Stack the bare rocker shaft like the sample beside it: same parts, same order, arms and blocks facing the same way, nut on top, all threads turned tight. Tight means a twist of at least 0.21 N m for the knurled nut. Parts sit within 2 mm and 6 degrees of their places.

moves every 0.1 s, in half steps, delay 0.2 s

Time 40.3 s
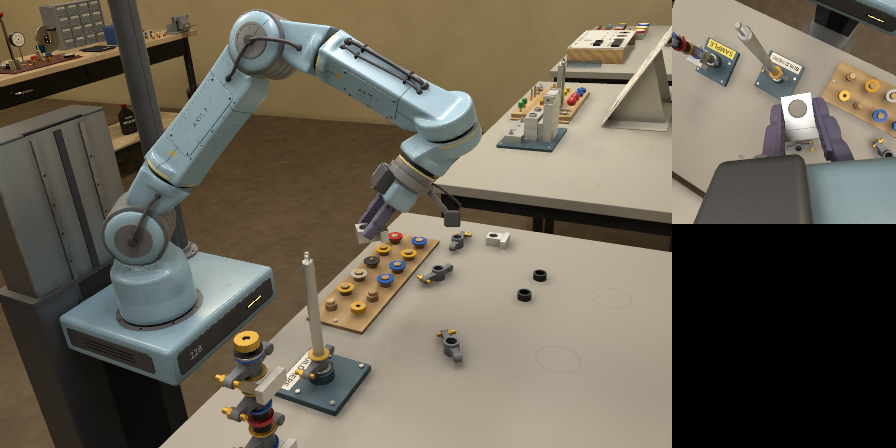C525 R502607461437578492488501599029e468542505

R456476474500536500500
R453480471500536500500e476484469
R450492467500536500500
R446502466500536500500
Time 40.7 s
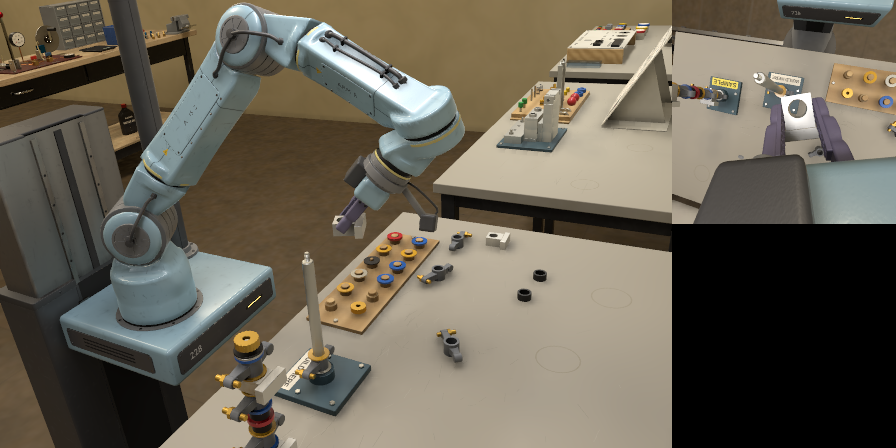C525 R492601455437577510517500599029e464539499

R451510471500532500500
R461516475500526500500
R478512485500516500500
hold
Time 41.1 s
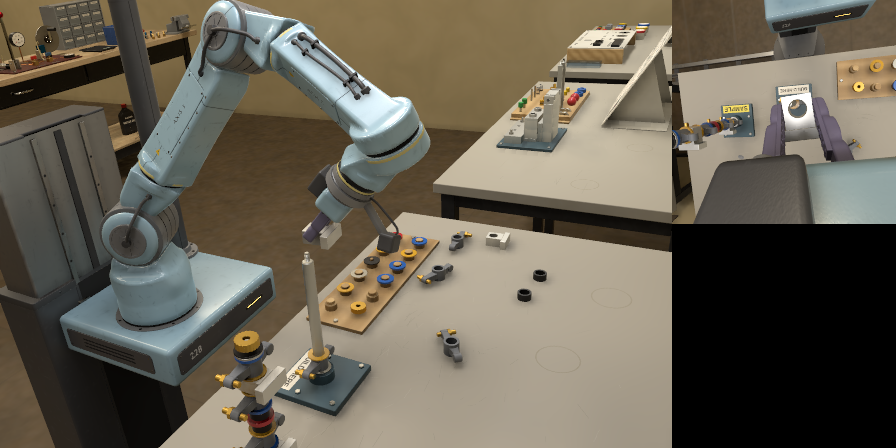C525 R481601449442577526542500591029e460537493

hold
hold
R502514500
R502526501
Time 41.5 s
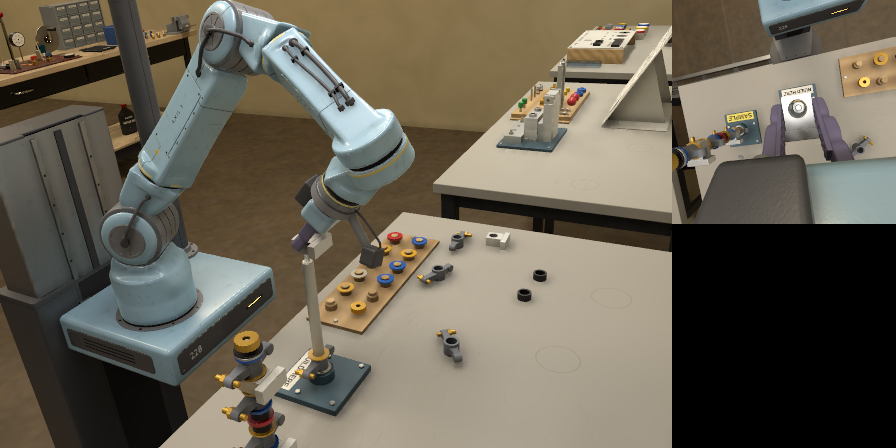C525 R478603447445577530548500587029e460537492

R502524501
R500516500
R498514500
R500514500
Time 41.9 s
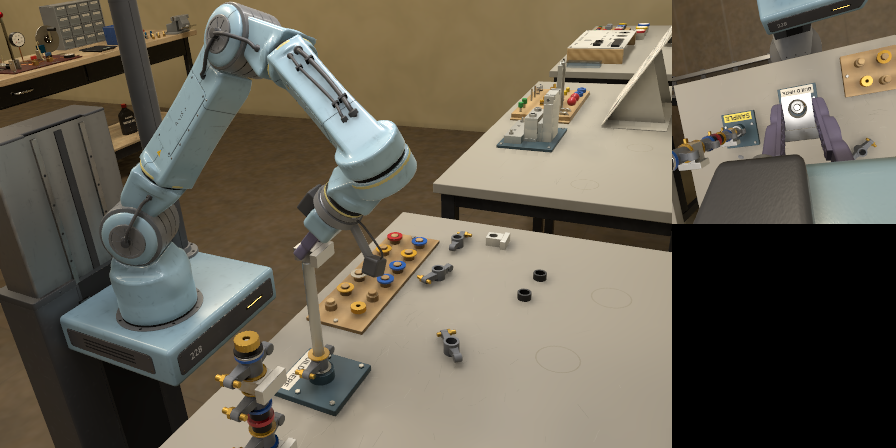C525 R479607447444577530548500588029e462538492

hold
R500502500
hold
hold
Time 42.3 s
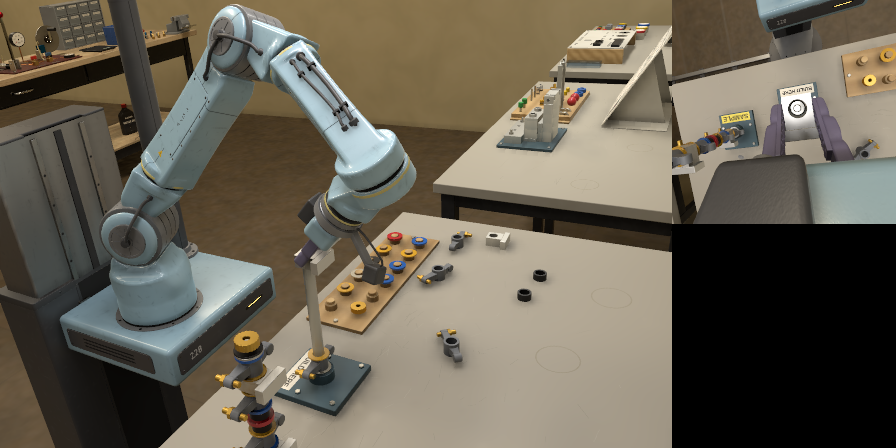C525 R478609447444577530548500588029e463539492

R500514500
R500532500
R502550500
R500562500
